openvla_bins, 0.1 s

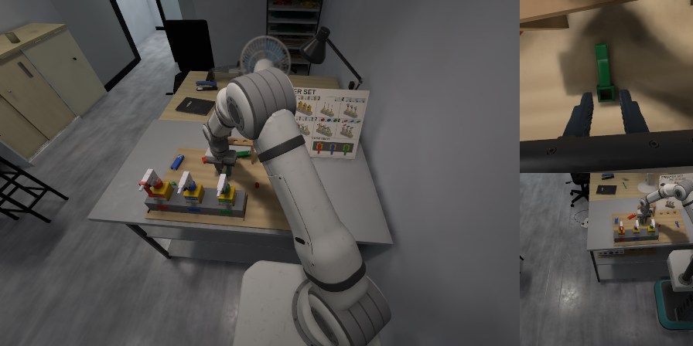R -148 -2 853, 0 62 78, 99 13 -10, 31. Base. Camera 1489, 0 -63 -78

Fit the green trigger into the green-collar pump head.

128 130 131 128 128 128 72 128 128 128
